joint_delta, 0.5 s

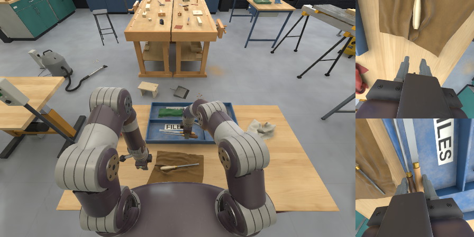R joints -16 42 50 51 0 36 -66, 501 -61 892, 1 0 -100, 99 -13 1, 40. L joints -3 22 48 115 1 -5 -88, 293 178 906, 0 0 -100, -100 0 0, 31. Torso joints 810. Base. Head 0 52. Camera 21 1 1679, 61 0 -79, 0 -100 0

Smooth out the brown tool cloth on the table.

R499499500501500500501493 L501500500500499499500500 B482499500
